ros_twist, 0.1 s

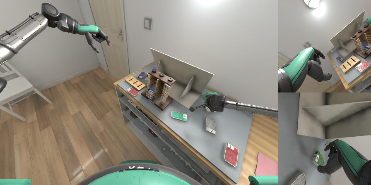R 438 -445 58, -2 -60 -80, 100 -4 0, 40, tips 15 9 124, 15 84 125, 6 44 74, -10 40 66, -21 39 60. L 649 207 335, 19 -28 -94, -53 78 -34, 38, tips 15 -10 124, 15 -83 125, 6 -44 74, -10 -40 66, -22 -39 59. Base. Head 0 45. Camera 98 0 547, 68 0 -73, 0 -100 0

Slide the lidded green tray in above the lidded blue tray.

right_twist: {linear: {x: -0.001, y: -0.017, z: -0.067}, angular: {x: 0.00, y: 0.01, z: -0.06}}
right_gripper: {position: 0.040}
right_thumb: {thumb_x: 0.000, thumb_y: 0.000, thumb_z: 0.000}
right_index: {index_x: 0.000, index_y: 0.000, index_z: 0.000}
right_middle: {middle_x: 0.000, middle_y: 0.000, middle_z: 0.000}
right_ring: {ring_x: 0.000, ring_y: 0.000, ring_z: 0.000}
right_little: {little_x: 0.000, little_y: 0.000, little_z: 0.000}
left_twist: {linear: {x: 0.000, y: 0.000, z: 0.000}, angular: {x: 0.00, y: 0.00, z: 0.00}}
left_gripper: {position: 0.038}
left_thumb: {thumb_x: 0.000, thumb_y: 0.000, thumb_z: 0.000}
left_index: {index_x: 0.000, index_y: 0.000, index_z: 0.000}
left_middle: {middle_x: 0.000, middle_y: 0.000, middle_z: 0.000}
left_ring: {ring_x: 0.000, ring_y: 0.000, ring_z: 0.000}
left_little: {little_x: 0.000, little_y: 0.000, little_z: 0.000}
cmd_vel: {linear: {x: 0.000, y: 0.000}, angular: {z: 0.00}}
head: {pan: 0.00, tilt: 0.00}
